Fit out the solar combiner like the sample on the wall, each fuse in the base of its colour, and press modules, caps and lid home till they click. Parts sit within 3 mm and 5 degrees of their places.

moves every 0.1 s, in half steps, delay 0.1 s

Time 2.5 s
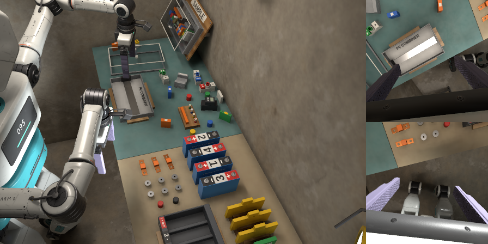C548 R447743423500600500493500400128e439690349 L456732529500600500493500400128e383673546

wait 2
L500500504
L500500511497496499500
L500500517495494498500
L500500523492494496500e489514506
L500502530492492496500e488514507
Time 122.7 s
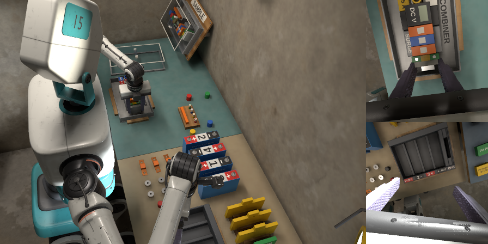C548 R510735362500600500487500401128e485697298 L460790521495599516595500531049e405712557

hold
L499526503496500500500
L498512501
L498500501
L500498500
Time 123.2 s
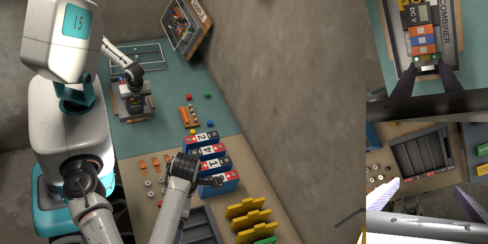C548 R510735362500600500487500401128e485698298 L460790521495599515595500530049e405712557

hold
hold
hold
L500498500498500501510
hold
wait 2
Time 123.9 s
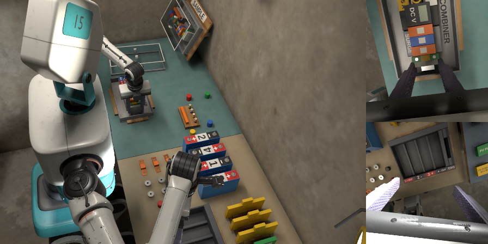C548 R510734362500600500487500401128e486697298 L460790521495599515595500530059e405712557

L500494500
L500482500
L498470501
L497462503497500499500
L498460511492500496500
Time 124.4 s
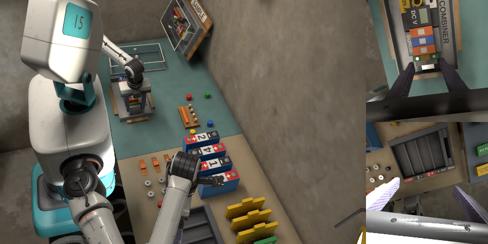C548 R510735362500600500487500401128e486697298 L460785522495599514595500530059e403710557

L495466521488500496500
L493474526483500496500
L492484529483500496500
L493490522488500496500
L497496510
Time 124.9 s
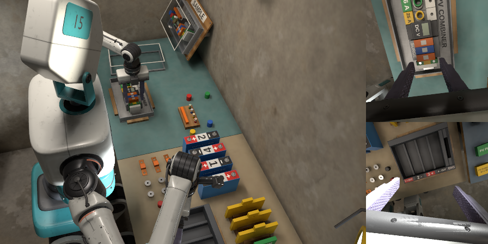C548 R510734362500600500487500401128e485698298 L458777528499600501595500530059e389702555

hold
L500500500500500500500
L500500500500500500460
L500500500500500500460
L500502500500500500460
hold
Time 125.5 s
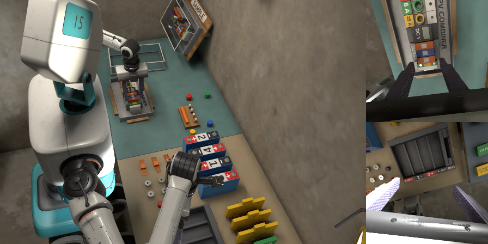C548 R510735362500600500487500401128e485697298 L458777528500600500595500530053e388702555

L500500500500500500460
L500500500500500500469
hold
hold
hold
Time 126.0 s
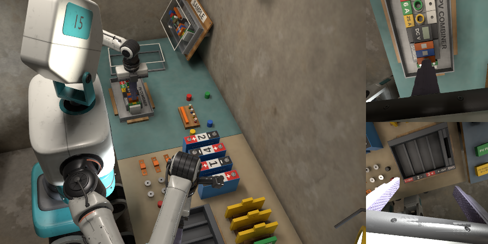C548 R510734362500600500487500401128e486697298 L458777528500600500595500530000e388702555

hold
L500506500
L500516500
L500524500
L500524500
L498528501
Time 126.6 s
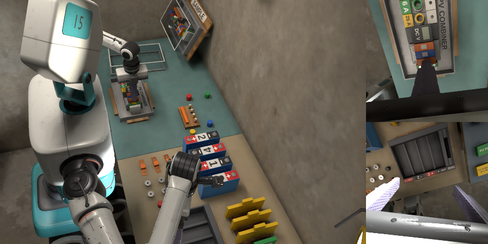C548 R510734362500600500487500401128e485697298 L458780528500600500595500530000e389702555

L498536501
L498536501
hold
hold
hold
L498524501
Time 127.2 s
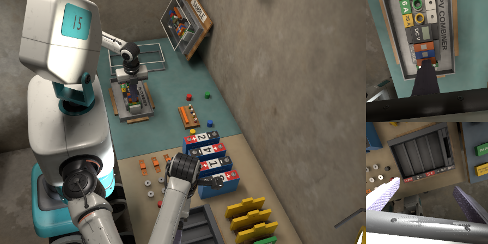C548 R510735362500600500487500401128e485697298 L458780528500600501595500530000e389702555

L498512501
L500500500
L500488500
L500482500
L500484500500500500540
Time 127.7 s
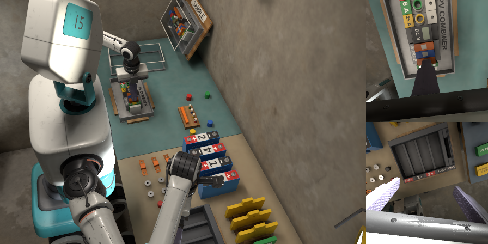C548 R510734362500600500487500401128e486698298 L458778528500600500595500530000e388702555

L500494500500500500540
L500500500500500500540
L500500500500500500540
L500500500500500500526
hold
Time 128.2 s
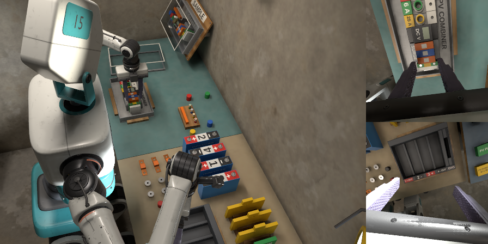C548 R510734362500600500487500401128e486697298 L458777528500600500595500530058e388702555

hold
hold
L500512500
L499524498
L500524500500500500497
L500518500500500500497
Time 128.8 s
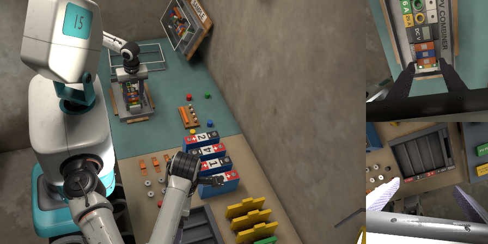C548 R510734362500600500487500401128e486697298 L458781528500600500595500530058e389702555

L500510500
hold
hold
L500500500500500500480
hold
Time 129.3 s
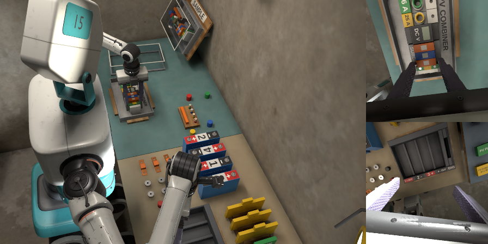C548 R510734362500600500487500401128e486697298 L458782528499600500595501530043e389702555

L500500500
hold
hold
L500498500500500500490
L500496500
L500494500
hold
hold
L500494500500500500512
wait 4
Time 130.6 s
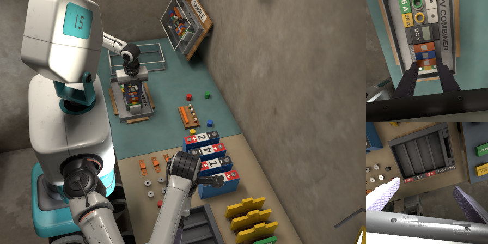C548 R510734362500600500487500401128e486697298 L458782528500600500595500530055e389702555

hold
L500496500
L502482499500502500500
L510472498500514500500
L523470498500534500500
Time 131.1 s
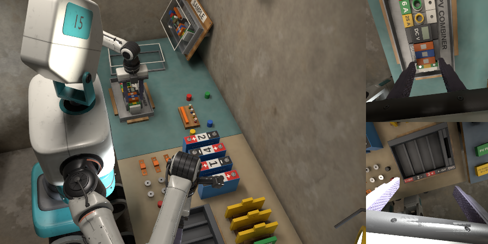C548 R510735362500600500487500401128e485697298 L459778528500600500597500526055e389702555

L542480499500556500470
L559496497500578500500
L567508496500590500500e573526511
L570510498500594500500
L570510499502596499500
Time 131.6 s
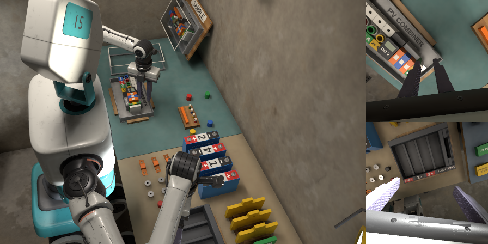C548 R510734362500600500487500401128e485697298 L475776527499600499589500455025e406709557

L570510498501596497500
L569510496499596498500
L570510498500596500500
L570510498502594499500e566512488
L570510498501594497500e563504487
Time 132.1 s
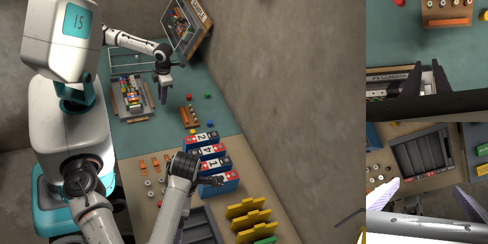C548 R510734362500600500487500401128e485697298 L494779527499600499519500402025e425714555

L570510498501596497500
L569510496499596498500
L571510495499596498500
L570510498501596497500
L568510498501594497500
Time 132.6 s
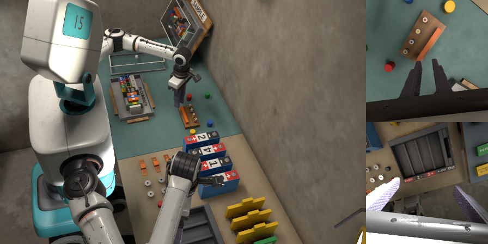C548 R510734362500600500487500401128e486698298 L515782525499600499427499432025e442716549

L563510498501588497500
L551506498501570497500e543492478
L533504498502546499500
L517502500502524499500
hold
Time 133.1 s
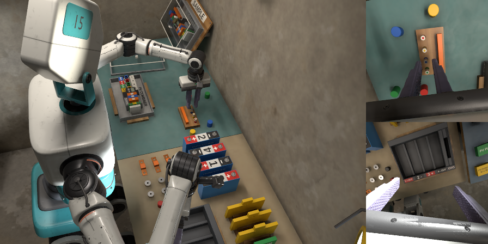C548 R510735362500600500487500401128e486698298 L525784525499600500404499472025e453716544

hold
hold
L500514500
L500528500499500498500
L497532499
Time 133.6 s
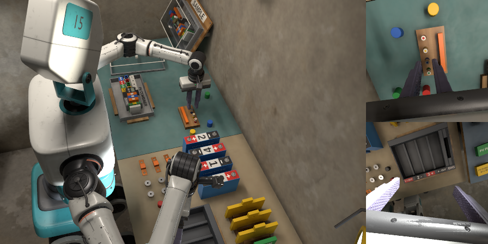C548 R510735362500600500487500401128e486698298 L525787525500600500404500472025e452717544

L497526499
L500516500
L500510500
hold
hold
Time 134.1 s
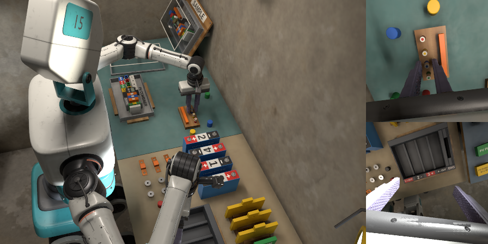C548 R510735362500600500487500401128e486698298 L525791525500600500404500472025e452719544

L500500500500500500475
hold
hold
hold
L500498500
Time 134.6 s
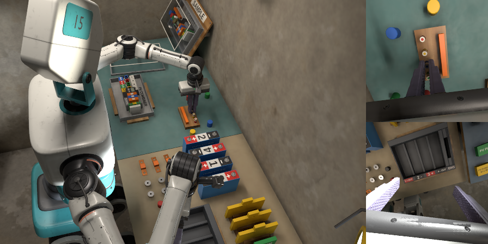C548 R510735362500600500487500401128e486698298 L525791525500600500404500472009e452719544

L500486500
L499470503
L486454509
L470446517
L445456531
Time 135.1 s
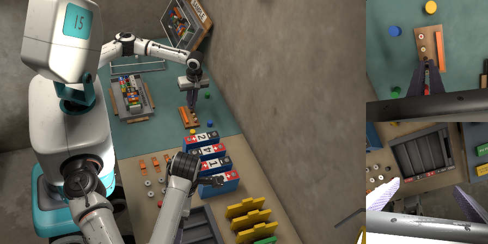C548 R510735362500600500487500401128e486698298 L522782527501600500404501472009e449715546

L424472543
L414484549499498503500
L408490551
L406492552
L406492552
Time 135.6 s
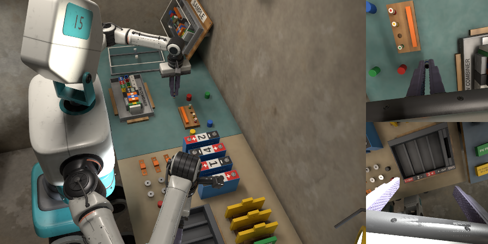C548 R510735362500600500487500401128e486698298 L498777541500600500404500472009e424712556

L406492552498498501500
L409492553
L409492553
L409492553
L407492554501498502500
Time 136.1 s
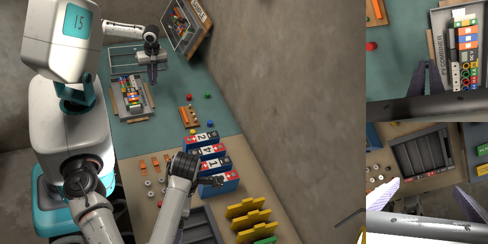C548 R510735362500600500487500401128e486698298 L473775555501600499404500471009e397705557

L406492552
L406492552
L410494551e426476472
L425502545
L444510534500498500500
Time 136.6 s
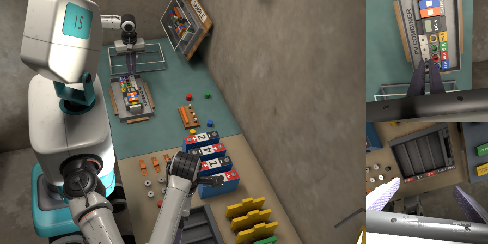C548 R510734362500600500487500401128e485697298 L449773569501600499405500470009e376698550

L465516520
L486514507
hold
hold
hold
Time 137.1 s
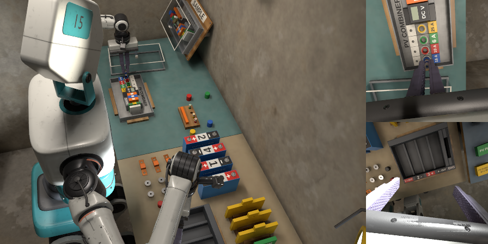C548 R510735362500600500487500401128e485697298 L444776572500600499405500469009e373697548

L501502504
L502506506
L501512504
L500516500
L499522498
L500526500
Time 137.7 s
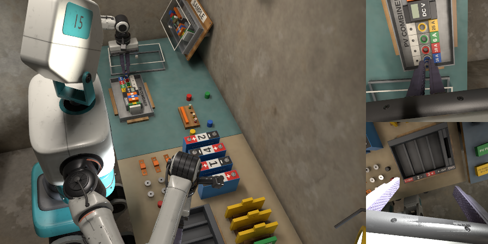C548 R510734362500600500487500401128e485697298 L444778572500600500405500469009e374697549

L500532500
L502520499
L500508500
hold
hold
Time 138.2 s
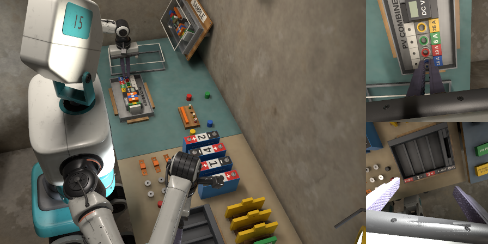C548 R510735362500600500487500401128e485697298 L444783572500600499405500469009e375697549

L500502500500500500510
hold
hold
hold
hold
L500486500
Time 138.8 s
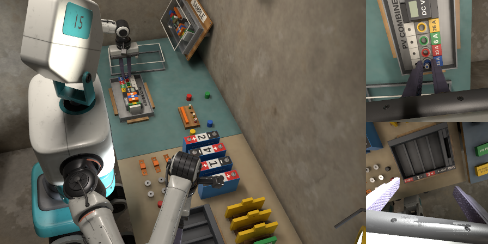C548 R510735362500600500487500401128e485697298 L444783572500600499405500469019e375697549

L504472499500500500505
L517462487
L535464474
L561480458
L580498445500502500500
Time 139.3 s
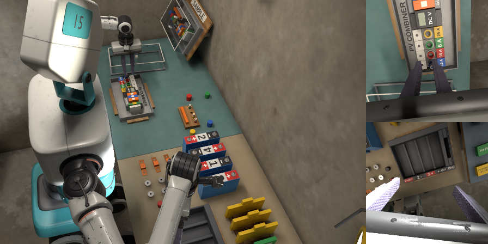C548 R510734362500600500487500401128e485697298 L454776565500600500405500469024e379698551

L588508437
L591510434
L591510434
L591510434500502500500
L590510437
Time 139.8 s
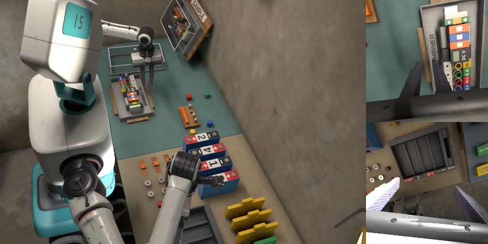C548 R510734362500600500487500401128e485697298 L477778549500600500404500471024e402707557

L590510437e594524501
L589510435e596520494
L589510435e600518486
L590510437
L591508436499502498500
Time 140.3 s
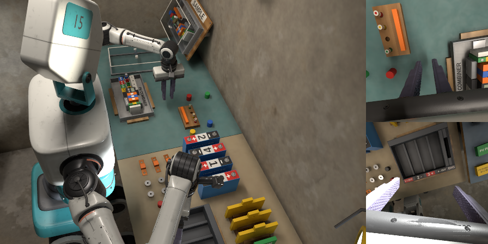C548 R510735362500600500487500401128e485697298 L501781531499600500404499471024e431713554

L589510435
L590510437
L587510440501502497500
L578508445
L556506460
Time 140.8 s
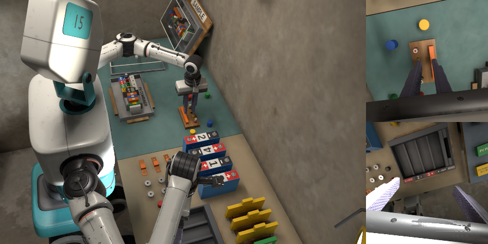C548 R510735362500600500487500401128e486697298 L525783514500600500404500472024e456717541

L532504477
L514500491
hold
L500500500500500500500
hold
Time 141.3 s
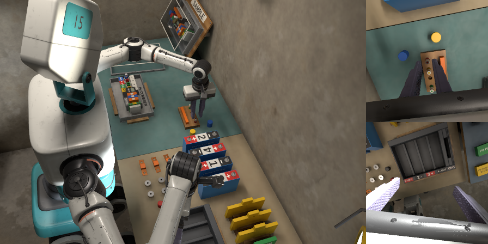C548 R510734362500600500487500401128e485697298 L529784510500600500404500472024e460717538

hold
L499514503
L499528503
L499532503e496504501
L500526500e498502501
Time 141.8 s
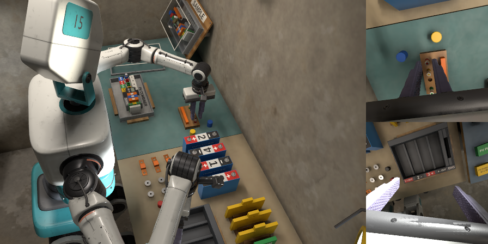C548 R510735362500600500487500401128e485697298 L529789511500600500404500472024e459719538

L500516500
L500510500
hold
hold
L499500498500502500476
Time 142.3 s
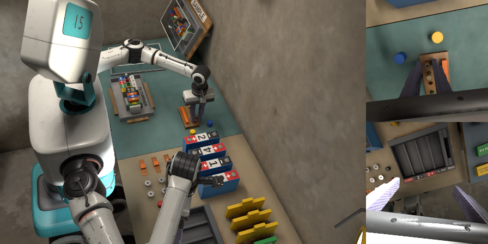C548 R510734362500600500487500401128e486698298 L529791511500600500404500472024e459719538

hold
L500500500500500500500
hold
hold
hold
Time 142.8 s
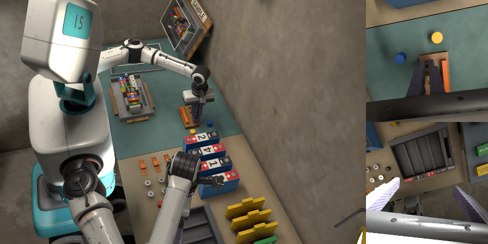C548 R510735362500600500487500401128e486698298 L529791511500600500404500473009e459719538

L500498500
L500486500
L496470501
L485452510
L468444523
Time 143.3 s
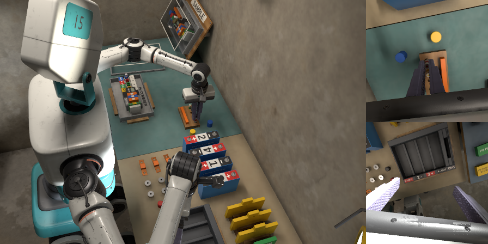C548 R510735362500600500487500401128e486698298 L527783512500600500404501473009e458717540

L444456538
L421474551498498501500
L411486559
L407490560
L407492560
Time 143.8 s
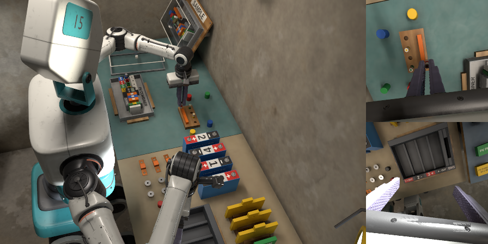C548 R510735362500600500487500401128e485698298 L504777527501600500404501472009e436713553

L407492560501498502500
L407492560
L407492560
L407492560
L407492560
